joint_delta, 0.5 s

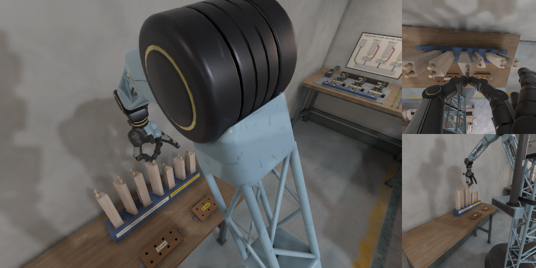R joints -51 20 -21 104 3 57 84, 577 327 349, 4 -7 -100, 58 -81 8, 0, tips 0 -13 175, 30 110 168, 0 7 178, -30 110 168. Torso joints 467. Base. Camera 25 193 909, 76 -10 -64, -13 -99 0

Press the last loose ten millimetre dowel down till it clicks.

R503510503514504475498501t500504499i500505497m500492498r500505497 B500500500
